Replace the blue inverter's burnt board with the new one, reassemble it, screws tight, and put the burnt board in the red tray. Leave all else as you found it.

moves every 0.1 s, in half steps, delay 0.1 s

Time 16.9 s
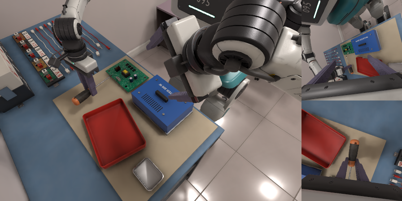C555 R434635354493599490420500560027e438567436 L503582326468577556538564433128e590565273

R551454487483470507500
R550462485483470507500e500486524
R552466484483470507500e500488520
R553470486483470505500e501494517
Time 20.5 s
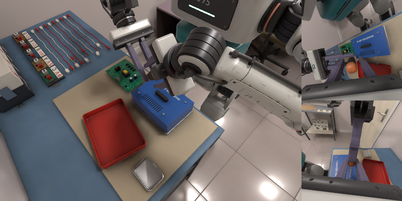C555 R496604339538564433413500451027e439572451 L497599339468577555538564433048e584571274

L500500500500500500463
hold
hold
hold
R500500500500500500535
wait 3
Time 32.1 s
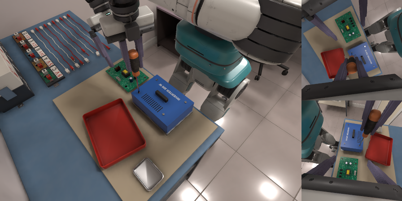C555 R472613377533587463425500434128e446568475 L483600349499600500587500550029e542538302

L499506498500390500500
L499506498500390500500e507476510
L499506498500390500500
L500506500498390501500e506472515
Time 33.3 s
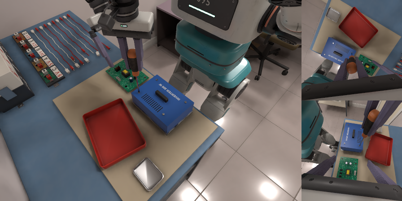C555 R472613377533587463425500434128e446568475 L483600348500600500401500511029e547521312

L501480502500494500500e507488510
L503482501500548500500e503500497
L500492500498590501500e495518483
L499500498500606500500e490528478
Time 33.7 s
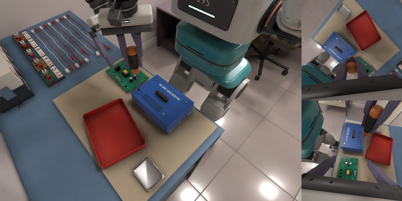C555 R472613377533587463425501434128e446568475 L483597349500600499400500495029e548519313

L500502500499608498500
L500500500499608498500
L500500500500608500500e493524483
L500502500500608500500
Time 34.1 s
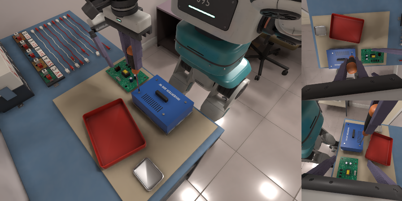C555 R472613377533587463425500434128e446568475 L483597349500600499434501575029e545526308

L500502500500608500500
L500500500500608500500e493524488
L500500500500608500500
L500500500498610501500e492522491
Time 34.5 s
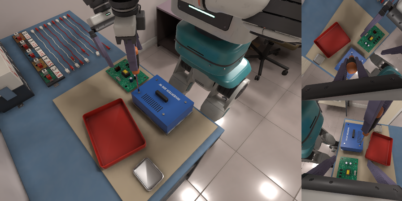C555 R472613376533587463425501434128e446568475 L483597348499600500512501599029e544532305

L500502500500610500500
L500502500499608498500e493520494
L500500500500608500500
L499500503500608500500
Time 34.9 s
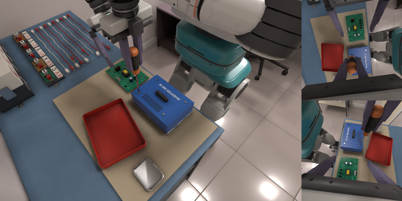C555 R472613376533587463425501434128e446568475 L483598348499600500582501558029e542537303

L500500500498608501500e492520497
L500500500498608501500
L501500502500610500500e494520496
L500502500500610500500
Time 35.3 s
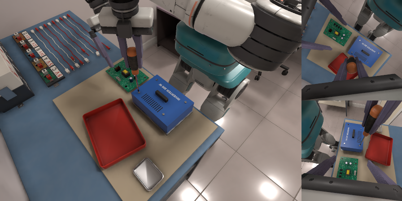C555 R472613377533587463425501434128e446568475 L483597349499600500599501488029e541542302

L500502500500608500500e494512501
L500500500500608500500
L500500500500602500500
L500502500500562500500
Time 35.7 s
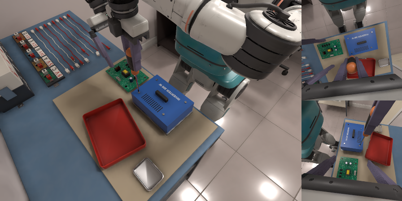C555 R472613377533587463425500434128e446568475 L483598349500600501549501413029e540546301

L500500500500520500500
hold
hold
L500510500500510500500
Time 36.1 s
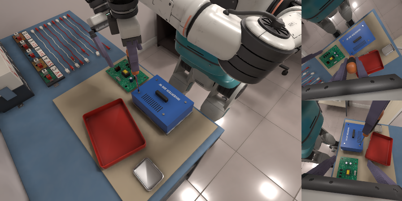C555 R472613377533587463425500434128e446568475 L483598349500600501523501403029e539547301

L500518500
L500514500500466500500e502496499
L500506500500418500500e504486500
L500506500500396500500
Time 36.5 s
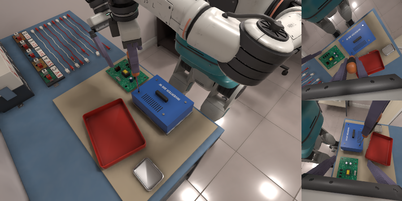C555 R472613377533587463425500434128e446568475 L483600349500600501529501404029e539548301

L500506500500390500500
L500506500500388500500e505482502
L498506501500390500500
L500506500500390500500e506480504
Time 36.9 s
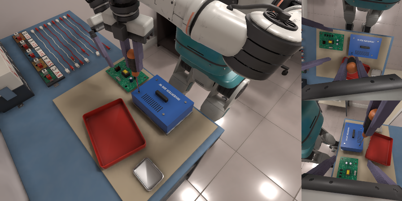C555 R472613377533587463425500434128e446568475 L483600349499600501590501456029e540544301

L499506498500388500500
L499506498500388500500
L499506498500390500500e505478507
L500506500500390500500
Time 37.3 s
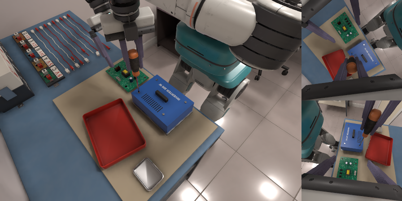C555 R472613377533587463425500434128e446568475 L483600349499600500593501537029e542540302

L500506500500390500500
L500506500500390500500e505474511
L499506498500388500500
L500506500500388500500
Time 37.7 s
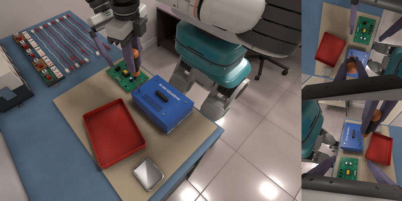C555 R472613377533587463425500434128e446568475 L483600349499600500535501594029e543535304

L500506500500390500500e506474513
L500506500500390500500
L500506500500390500500
L500506500500390500500e506474519
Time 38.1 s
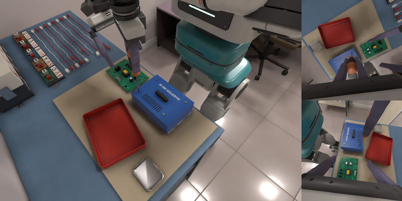C555 R472613377533587463425500434128e446568475 L483600349499600499454500589029e544529306

L500506500500390500500
L500504500500388500500e507472521
L500502500500398500500
L500490500500442500500
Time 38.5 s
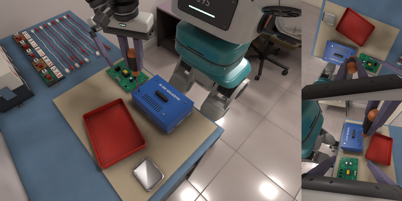C555 R472613377533587463425500434128e446568475 L483599349500600499403500525029e546524310

L500480500500494500500
L500482500500550500500e500504496
L500494500500590500500e494516487
L500500500500606500500
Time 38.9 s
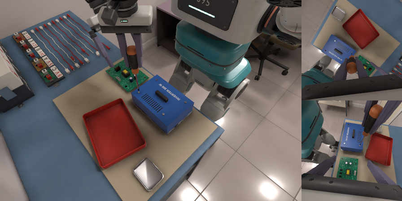C555 R472613377533587463425500434128e446568475 L483597349500600499401500517029e547522311

L499500498499608498500
L499500498499608498500e492526486
L500500500500608500500
L501500502500608500500e494522487
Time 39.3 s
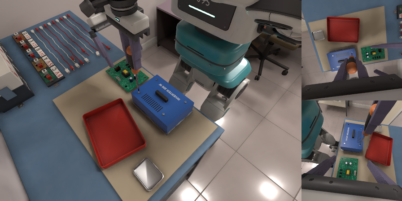C555 R472613376533587463425501434128e446568475 L483597348500600499446501584029e545528307

L500502500500608500500
L500502500499608498500
L500502500500608500500e492522492
L500500500500610500500
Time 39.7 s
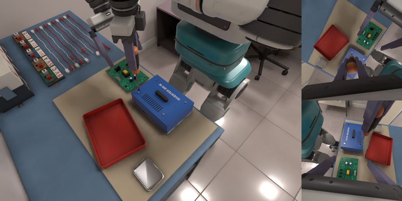C555 R472613376533587463425500434128e446568475 L483597348500600499526501597029e543534304

L500500500500610500500
L500502500500608500500e493520494
L500502500498608501500
L501500502498608501500
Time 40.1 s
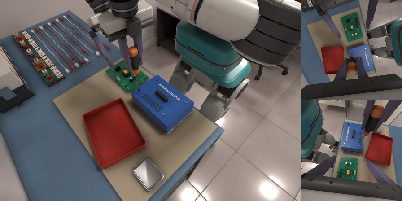C555 R472613376533587463425501434128e446568475 L483597348500600500589500546029e542539302

L501500502500608500500e494518496
L500500500500608500500
L500500500500610500500
L500502500500610500500e494516501
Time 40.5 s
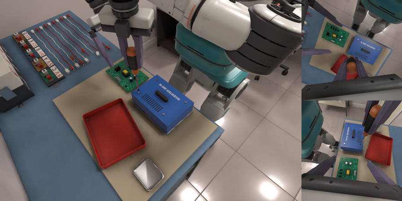C555 R472613376533587463425501434128e446568475 L483597349499600500594501465029e540543301

L500502500499608498500
L500500500500608500500e494512501
L500500500500602500500e503490501
L500500500500562500500
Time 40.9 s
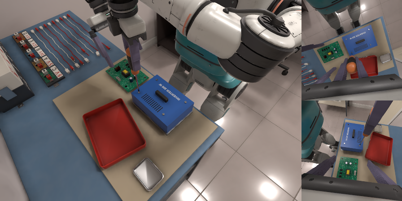C555 R472613377533587463425500434128e446568475 L483598349500600500546500411029e539547302

L500498500500520500500
L500500500
L500500500500500500500
L500502500500502500500
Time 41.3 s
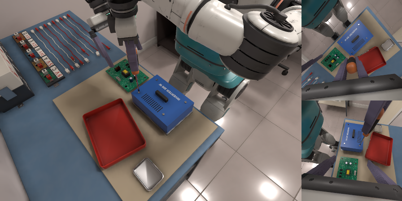C555 R472613377533587463425501434128e446568475 L483598349501600500509500400029e539546302

L500510500500510500500
L500518500
L500512500500466500500e507496495
L500506500500418500500e508484499
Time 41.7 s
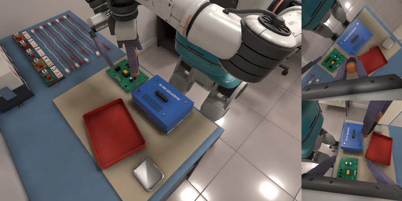C555 R472613377533587463425500434128e446568475 L483600349500600500504500400029e539547301

L500506500500394500500
L500506500500390500500
L500506500500390500500e507482501
L500506500500390500500
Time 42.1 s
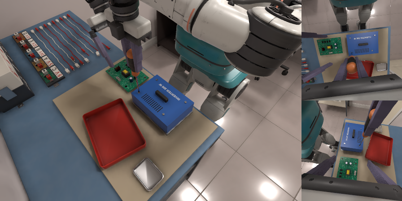C555 R472613377533587463425500434128e446568475 L483599349500600500569501427029e540544301

L500506500500390500500e508480503
L499506498500388500500
L499506498500388500500e507478506
L499506498500390500500
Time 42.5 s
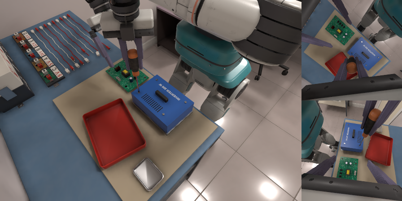C555 R472613377533587463425500434128e446568475 L483599349499600500599501513029e542539302

L499506498500390500500e506476508
L500506500500390500500
L500506500500390500500
L500506500500390500500e506472515
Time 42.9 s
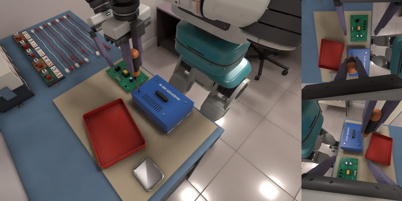C555 R472613377533587463425500434128e446568475 L483599349499600500557501582029e544534304

L500506500500388500500
L500506500500388500500
L500506500500390500500e505474517
L500506500500390500500
